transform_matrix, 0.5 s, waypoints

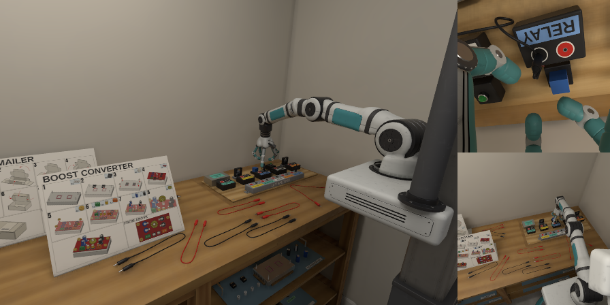R 804 -194 116, 5 -13 -99, 94 34 1, 48, tips 0 -32 134, 113 -37 129, 19 26 133, -19 26 134, -113 -37 129. Base. Camera -198 864 570, 76 -59 -28, -60 -80 4
matrix: -0.335 0.941 0.054 0.804 0.931 0.340 -0.130 -0.194 -0.141 0.007 -0.990 0.116; gripper: 0.048; thumb: 0.000 -0.032 0.134; index: 0.113 -0.037 0.129; middle: 0.019 0.026 0.133; ring: -0.019 0.026 0.134; little: -0.113 -0.037 0.129
base: 0.000 0.000 0.000

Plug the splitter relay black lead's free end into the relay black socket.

matrix: -0.390 0.920 0.043 0.797 0.913 0.393 -0.109 -0.187 -0.117 -0.004 -0.993 0.124; gripper: 0.042; thumb: 0.000 -0.027 0.133; index: 0.112 -0.037 0.129; middle: 0.016 0.023 0.132; ring: -0.016 0.023 0.133; little: -0.112 -0.036 0.130
